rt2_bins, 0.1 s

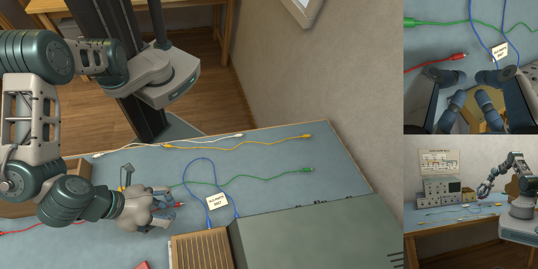R 462 -369 90, 40 40 -83, 91 -8 40, 25, tips 0 -22 158, 22 0 157, 0 22 157, -22 0 157. Base. Camera 606 -381 664, -33 41 -85, 79 61 -1

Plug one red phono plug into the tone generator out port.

0 130 130 128 128 127 132 214 128 128 128 128 128 128 128 128 128 128 128 128 128 128 128
